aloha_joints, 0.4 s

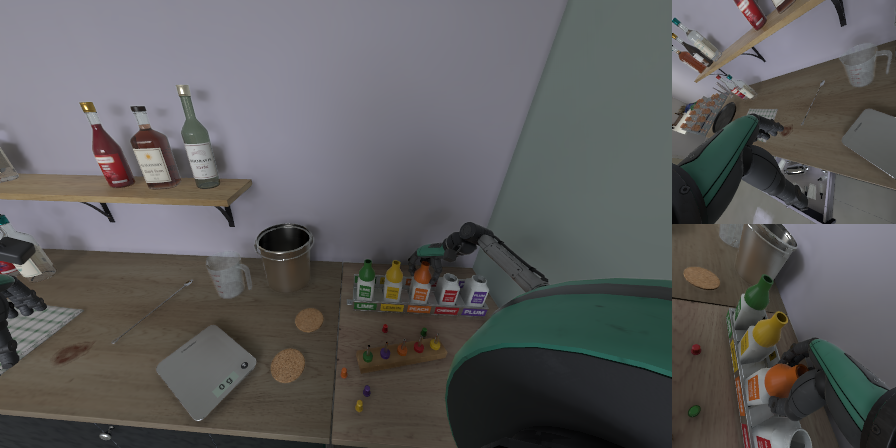R joints -8 56 25 71 78 -63 -43, 391 -625 139, 0 0 -100, 99 14 0, 45, tips 15 16 124, 24 76 125, 7 77 125, -10 40 61, -21 40 55. L joints 45 22 -18 97 23 -97 20, 572 207 321, 0 0 -100, -100 0 0, 96, tips 15 12 123, 21 -106 124, 4 -106 125, -13 -107 122, -28 -104 102. Torso joints 429. Base. Head -36 29. Camera 76 -53 656, 71 -51 -49, -58 -81 0
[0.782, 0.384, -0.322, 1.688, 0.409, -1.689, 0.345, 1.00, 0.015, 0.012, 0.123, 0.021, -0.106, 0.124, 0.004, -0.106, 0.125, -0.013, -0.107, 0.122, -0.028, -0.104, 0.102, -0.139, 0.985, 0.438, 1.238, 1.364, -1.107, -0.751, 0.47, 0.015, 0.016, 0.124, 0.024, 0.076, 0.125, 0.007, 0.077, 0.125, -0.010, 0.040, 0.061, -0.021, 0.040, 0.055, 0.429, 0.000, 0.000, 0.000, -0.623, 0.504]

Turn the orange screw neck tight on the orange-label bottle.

[0.781, 0.384, -0.323, 1.688, 0.408, -1.688, 0.345, 1.00, 0.015, 0.012, 0.123, 0.021, -0.106, 0.124, 0.004, -0.106, 0.125, -0.013, -0.107, 0.122, -0.028, -0.104, 0.102, -0.243, 0.878, 0.459, 1.557, 0.656, -1.083, 0.405, 0.32, 0.016, 0.037, 0.120, 0.023, 0.066, 0.123, 0.006, 0.065, 0.122, -0.010, 0.040, 0.058, -0.021, 0.041, 0.052, 0.430, 0.000, 0.000, 0.000, -0.622, 0.504]
